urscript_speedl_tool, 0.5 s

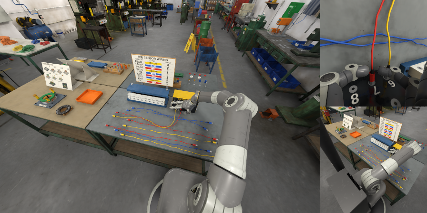R 207 836 689, -39 90 18, -88 -42 23, 18, tips 0 -22 157, 30 124 158, 0 20 160, -30 124 157. Base. Camera 889, 0 74 67, 100 0 0

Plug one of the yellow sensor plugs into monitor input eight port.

speedl(in_tool([0.087, -0.031, -0.091, 0.28, 0.07, 0.13]), a=5)
rq_move(224)
set_thumb([0.000, 0.000, 0.000])
set_index([0.000, 0.000, 0.000])
set_middle([0.000, 0.000, 0.000])
set_ring([0.000, 0.000, 0.000])
set_base([0.000, 0.000, 0.000])
